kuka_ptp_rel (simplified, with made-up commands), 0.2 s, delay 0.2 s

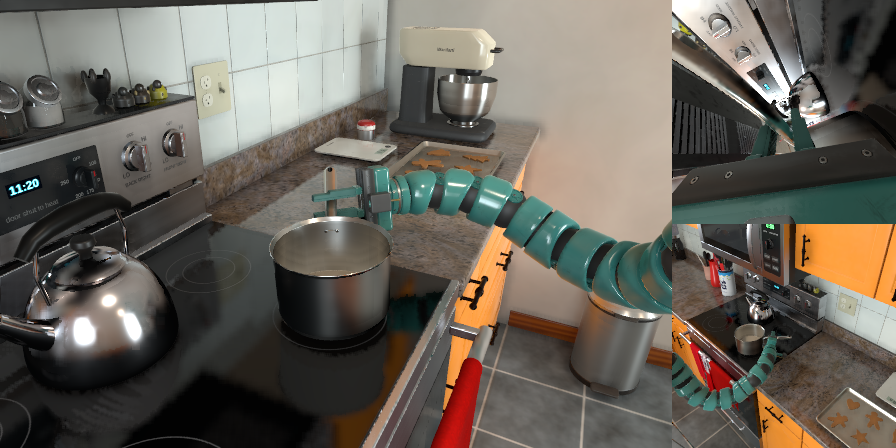R joints 60 6 19 24 -70 19 41, 496 -630 123, 100 -7 -5, -3 23 -97, 20. Torso joints 728. Camera 712 107 459, -28 -86 -43, -95 31 0

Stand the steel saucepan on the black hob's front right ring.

PTP_REL {A1 0.40, A2 -0.04, A3 -0.52, A4 -0.02, A5 -0.55, A6 0.06, A7 -5.68}
GRIP(0.0)
